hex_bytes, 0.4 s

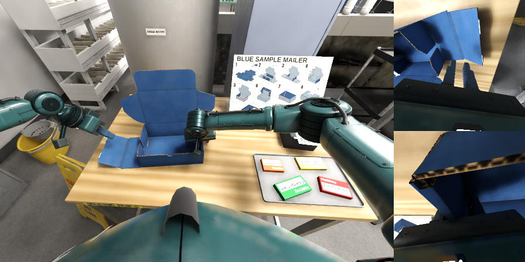R 20 513 423, 9 91 41, -99 13 -6, 38. L -327 431 384, 29 91 28, -89 15 43, 17. Base. Head -4 47. Camera 1335, 0 73 68, 100 0 0

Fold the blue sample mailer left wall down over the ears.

800800800800800800A808A69D186D8496F8477EAF800800800800800
